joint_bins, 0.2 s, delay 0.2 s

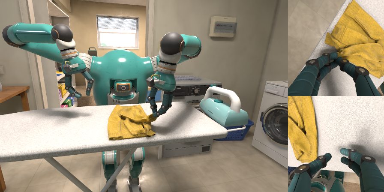R joints 148 89 -102 119 -57 77 -31, 428 -196 986, 1 23 -97, -6 -97 -23, 20, tips 0 -19 145, 12 18 146, -12 18 146. L joints 133 46 -94 64 -58 88 -104, 599 73 953, -10 -14 -99, -84 -52 16, 0, tips 0 7 146, 12 -4 147, -12 -2 147. Torso joints 367. Camera 1115 -94 1165, -94 22 -28, 22 98 2

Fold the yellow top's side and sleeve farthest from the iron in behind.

128 128 128 128 128 128 128 41 128 128 128 128 128 128 128 128 128 126 116 130 111 126 133 108 0 128 128 128 128 128 128 128 128 128 128
